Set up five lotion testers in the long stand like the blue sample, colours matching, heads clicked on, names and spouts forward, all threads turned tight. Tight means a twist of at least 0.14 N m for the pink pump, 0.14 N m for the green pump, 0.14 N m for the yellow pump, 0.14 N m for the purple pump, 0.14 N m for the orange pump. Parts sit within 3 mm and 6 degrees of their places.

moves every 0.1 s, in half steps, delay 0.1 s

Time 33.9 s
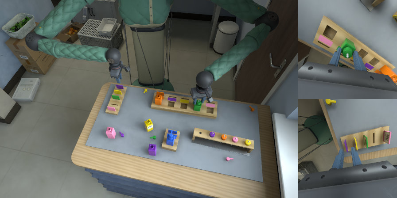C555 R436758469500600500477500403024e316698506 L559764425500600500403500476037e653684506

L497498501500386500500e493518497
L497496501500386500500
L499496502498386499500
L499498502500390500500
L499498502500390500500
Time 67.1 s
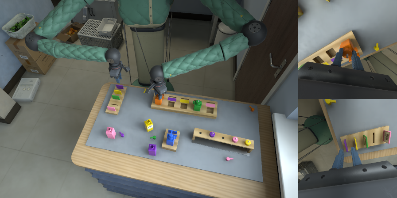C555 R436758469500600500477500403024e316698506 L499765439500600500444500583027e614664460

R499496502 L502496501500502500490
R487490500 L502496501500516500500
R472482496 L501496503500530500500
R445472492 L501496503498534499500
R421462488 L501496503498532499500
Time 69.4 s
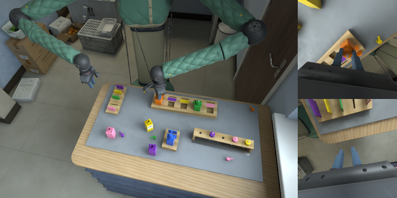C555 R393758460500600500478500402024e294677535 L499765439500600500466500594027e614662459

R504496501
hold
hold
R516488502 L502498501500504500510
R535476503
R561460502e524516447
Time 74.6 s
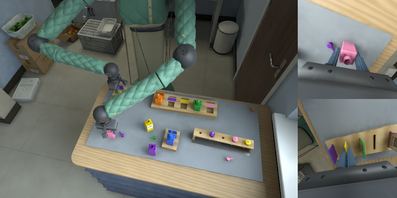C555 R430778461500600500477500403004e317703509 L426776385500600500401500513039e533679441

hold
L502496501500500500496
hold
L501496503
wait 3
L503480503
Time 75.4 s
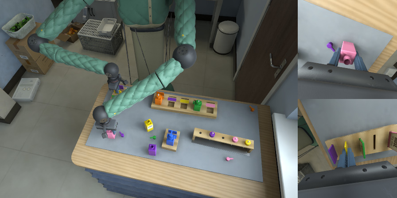C555 R430778461500600500477500403004e317703509 L426776385500600500401500513039e532679441

L505460504
L516430504
L533414508e531460490
L563412515500502500500e560450488
L586426522e583458495
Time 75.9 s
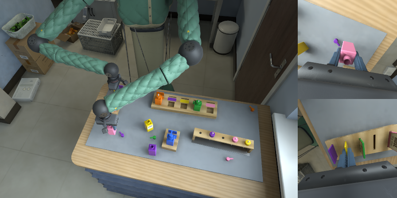C555 R430778461500600500477500403004e317703509 L430762386500600500401500513039e539672439

R504498501 L608446525e599476503
L618462527502502501500e603482509
L622476529e603488515
R499494502 L624480529500502500500e606488520
R499480502 L623480531e605490527
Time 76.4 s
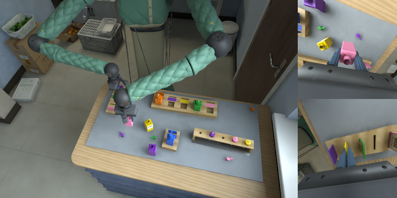C555 R431778461500600500477500403004e317703509 L459751393500600500401500515039e569661440

R503460503 L623482531501502498500e601492532
R513430500 L624480529e598488535
R526408499 L625480530503502499500e597484538
R556404493e531486441 L624480529502502501500e599488544
R583412488 L622478529500502500500e594488550
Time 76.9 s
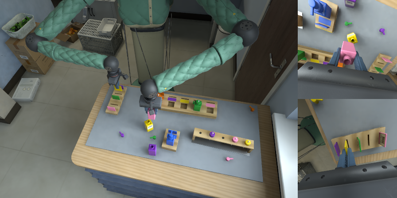C555 R433765460500600500477500403004e316699506 L488747400500600500401500517039e599656450

R606432484 L625480530500502500500e596490557
R619456485 L624482529e589490559
R626468483 L622480529500502500500e584486561
R626472483 L619478530501502498500
R626472483 L621478530501502498500
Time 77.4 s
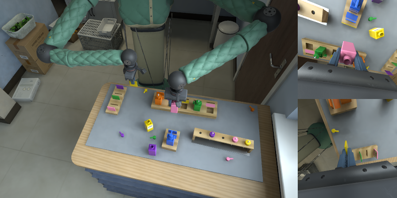C555 R460749456499600500477500403004e338702484 L520742407500600500402500519039e626651467

R621470484 L617478531500502500500
R623472484 L618478532500502500500e573492579
R623476484 L617478529e562490574
R620480483e617486444 L612486527501502498500e554494572
R617492484499500497500e612462440 L607502527e549502570
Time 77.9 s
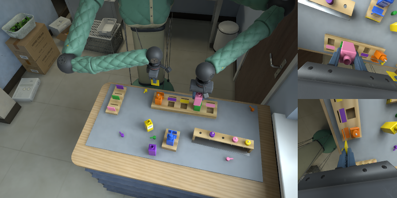C555 R498742451499600500477500403004e371706465 L556737415500600500402500520039e649648490

R599514486e595476457 L591532525500502500500e535512556
R579538489 L576558520500502500500
R547558494 L550582514
R525564496 L533594510
R505550498 L515586506
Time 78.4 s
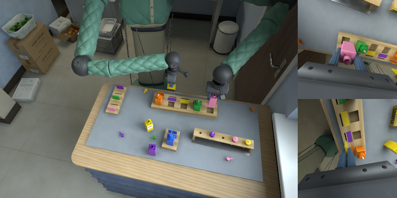C555 R519751447499600500477500403004e393704456 L577752420499600500402499522039e659651506

R499534502 L507574505e485524477
R497514503 L500548504
L499528504
L499510502
L499500502
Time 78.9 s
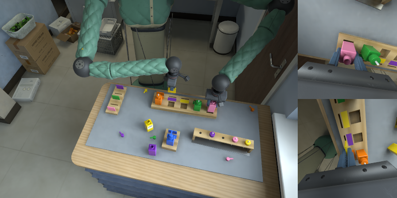C555 R520758447500600500477500403004e394707458 L579767420500600500402500522039e657656504

R499496502
hold
hold
hold
R495498502 L497496503
L495494502
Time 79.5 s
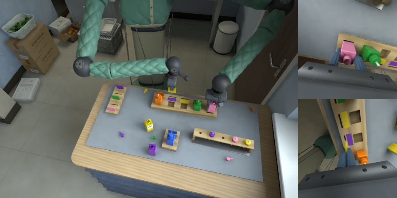C555 R520758447500600500477500403004e394707458 L579767420500600500402500522039e657657504

R495498502 L495494502
hold
R497496503 L497496503
hold
L499498502
L499504502
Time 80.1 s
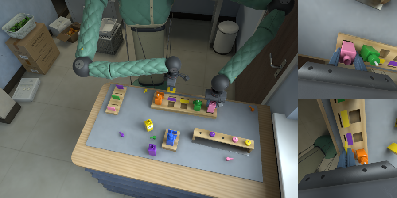C555 R519758447500600500477500403004e394707458 L578767420500600500402500522039e657657503

L499510504
L499516504
L499520502
L499520502
L499514502
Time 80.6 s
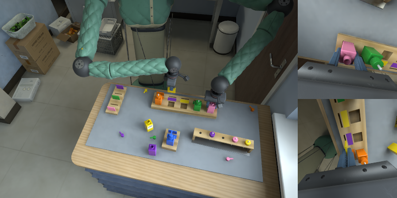C555 R519758447500600500477500403004e394707458 L578771420500600500402500522039e656658503

L499506504
L497502503500500500515
L497500503
hold
hold
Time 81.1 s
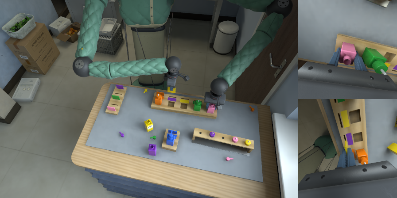C555 R519758447500600500477500403004e394707458 L578774420500600500402500522039e656659502

hold
hold
L499476504
L499454504
L499422502
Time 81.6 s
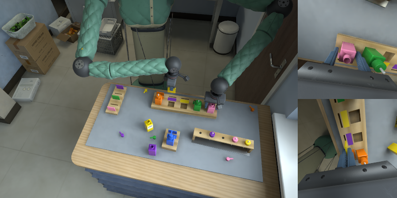C555 R519758447500600500477500403004e394707458 L578771420500600500402500522054e656659502

L499400502e509466510
L500388496501494498500e508462507
R499496502 L502394490501486498500e502472501
R509488499 L505428481500476500500e496482492
R523482496 L509456469500466500490
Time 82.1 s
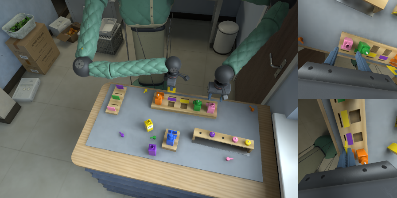C555 R520757447500600500477500403004e394707458 L579747419500600500401500515054e659651507

R551486494 L518482453502450501500
R578498491 L523494438500436500500
R583520490 L531498424500418500500
R574538491 L535498413500404500500e467506447
R546552496 L533498408500398500500e460506440
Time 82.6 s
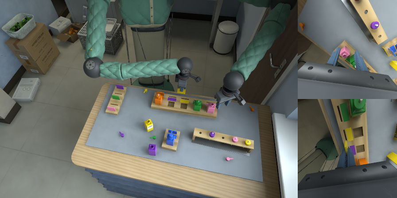C555 R537759444499600500477500403004e409707455 L586744402499600500409500457044e657650502

R522556500 L531494405499398497500e456510436
R506546502 L533496408499398497500e455514438
R499530504 L531496411499402497500e451516437
R499514502 L529496421498412499500e453512442
R499502502 L527498433498426499500
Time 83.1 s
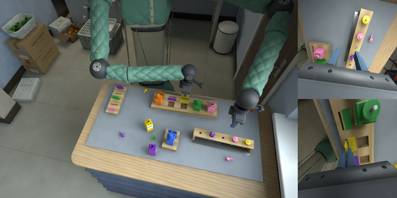C555 R541771444500600500477500403004e416712458 L595744377500600501479500402044e648651489

L523510451498444499500
L514522463500456500500
L508542478500472500500
L502558488499484497500
L501550496
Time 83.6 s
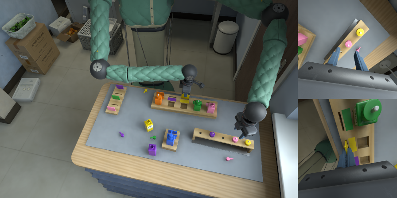C555 R542771444500600500477500403004e416712458 L600752366499600501521501402044e641655481

L498532499e472522477
L497512501
hold
L498498506500500500500
hold
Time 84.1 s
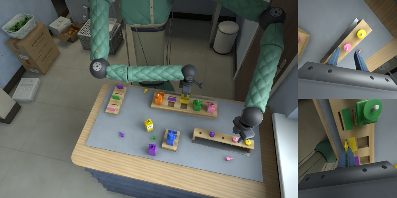C555 R542771444500600500477500403004e416711458 L600759365500600500523500403044e638658479

L499496502
hold
hold
L500494504
hold
hold
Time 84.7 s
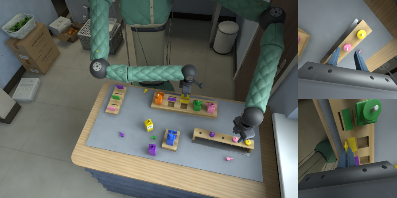C555 R542771444500600500477500403004e416711458 L600759365500600500523500403044e638658479

L497496501
hold
R499500502 L497506503
R499504502 L497522503
R499508502e513514505 L497534501
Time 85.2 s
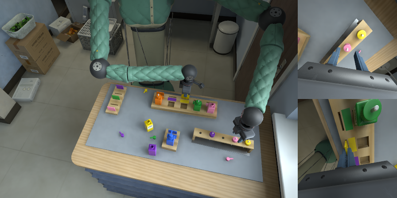C555 R542771444500600500477500403004e416711458 L600759365500600500523500403044e638659479

R499510502 L499540502
R499506502 L499534504
R499500504 L497522503
L497508501500500500479
hold
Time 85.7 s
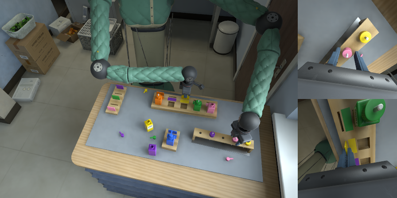C555 R542774444500600500477500403004e416713459 L600769365500600500523500403044e636664478

hold
hold
hold
hold
L497496503500500500493
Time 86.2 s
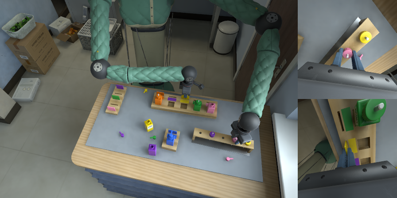C555 R542774444500600500477500403004e416713459 L600769365500600500523500403027e636664478

Le480506484
hold
hold
R497498501
hold
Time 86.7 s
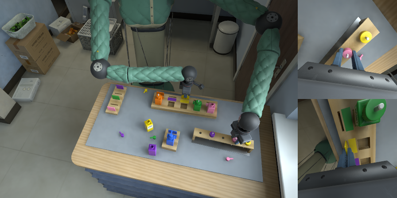C555 R542774444500600500477500403004e416713459 L600769365500600500523500403027e636663477

hold
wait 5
R499504504 L497480503
R499512504 L497462503
R499514504 L497448503
R497510501500500500512 L499442504
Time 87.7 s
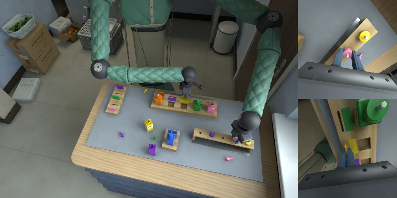C555 R542775444500600500477500403004e416714459 L600766365500600500523500403027e637662478

R497506501 L499438504
L499440504e493484491
L497444501e490482488
R497494501 L497450503500496500500
R497480501 L494452511500482500500
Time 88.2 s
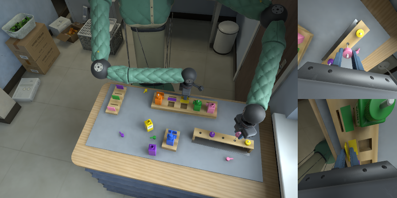C555 R542777444500600500477500403016e416714460 L600752365500600500523500403027e640655480

R497456501 L491456524500464500500
R496424499 L485456539500440500500
R492400493 L481456551500422500500e515488516
R480392473 L476458557500410500500e515486516
R467400456500498500540 L474460559502406501500e513488516
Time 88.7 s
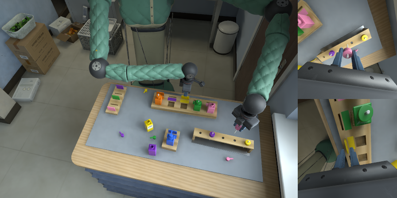C555 R541763442500600500477500403016e415708456 L597741372500600500560500420027e645650486

R451422430500498500540 L474462559502404501500e515492518
R442448414500498500540 L474464559500404500500e516494521
R433468400500498500540 L478464560500402500500e516496521
R432480397500496500521 L476464557502404501500e513492518
R427490394 L479478556502410501500e508502514
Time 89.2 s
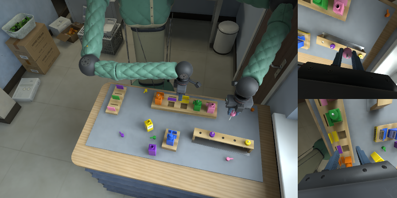C555 R529745423500600500479500402060e405697451 L591732387500600499600500495027e652646495

R429490392500496500500 L479496550502422501500e505508508
R429490392 L486522537500444500500e500512500
R430490395498496499500 L490540522500464500500
R429490394 L496542511500482500500
R427490392499498502500 L495532507500492500500
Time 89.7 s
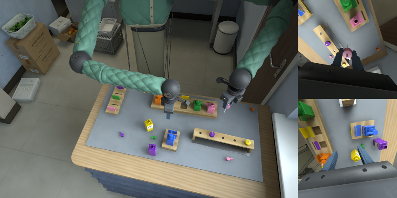C555 R511743394500600501482501402062e396690450 L587734398500600500584500554027e656647500

R430496395499496502500 L495512509500490500500
R430502395 L494498515500480500500
R437522410498498499500 L490486526500464500500
R448544427498498499500 L486482537500446500500e500498500
R466562453 L482478547500430500500e505494508
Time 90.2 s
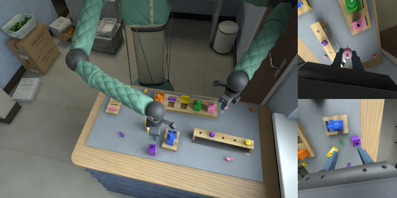C555 R492745365500600501485501401062e395684448 L586738401500600500572500569027e656648502

R482568474 L478476552500416500500
R490560492 L477478555500410500500
R496540500 L477482555500410500500
R499518502 L479496550500422500500e501502503
L483512541500434500500
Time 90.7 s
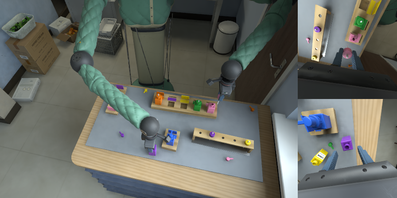C555 R487760357500600500485500401062e399689449 L581733414500600500507500600027e660648509

L487530529500452500500
R499498504 L490544520500470500500
L494540511500486500500
L496528505500496500500
L497512503
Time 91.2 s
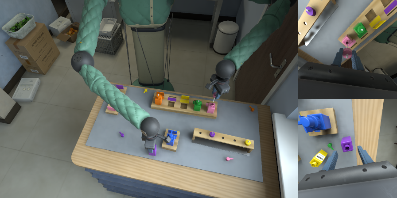C555 R487761357500600500485500401062e400689449 L578742420500600500468500595027e661650510

hold
hold
hold
R499512504 L500512500
R499528502 L500530500
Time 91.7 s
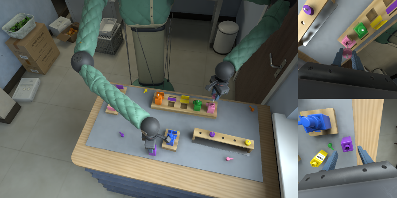C555 R487761357500600500485500401062e399689449 L578744421500600500468500595027e661651510

R499542502500498500500 L500550500e485514473
R497546501 L500562500
R497544503 L497558501
R497536503 L497546503
R499522504 L499528504
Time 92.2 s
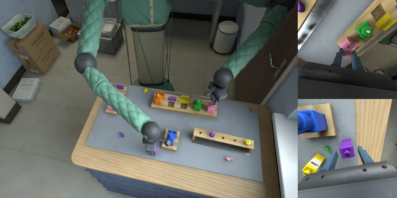C555 R487772357500600500486500401062e403694450 L578757420500600500468500595027e659655507

R499512504500500500474 L498518506
L497510503
L497508501500506500500
L499504502500536500500
R497498503498500499495 L499502502500570500500e488502481
